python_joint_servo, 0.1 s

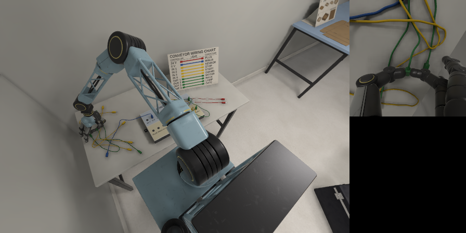R joints 5 70 40 89 -49 36 -49, 722 316 19, -4 18 -98, -21 96 18, 7, tips 0 -16 157, 30 94 176, 0 14 160, -30 94 176. Torso joints 632. Base. Head -37 58. Camera -4 162 969, 43 -32 -85, -60 -80 0
arm.servo_j([0.083, 1.229, 0.692, 1.555, -0.851, 0.631, -0.852])
arm.gripper.move(0.007)
arm.move_thumb(0.000, -0.016, 0.157)
arm.move_index(0.030, 0.094, 0.176)
arm.move_middle(0.000, 0.014, 0.160)
arm.move_ring(-0.030, 0.094, 0.176)
torso.move(0.632)
base.move(0.000, 0.000, 0.000)
head.move(-0.646, 1.009)

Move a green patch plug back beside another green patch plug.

arm.servo_j([0.068, 1.243, 0.686, 1.524, -0.849, 0.653, -0.857])
arm.gripper.move(0.000)
arm.move_thumb(0.000, -0.004, 0.150)
arm.move_middle(0.000, -0.009, 0.146)
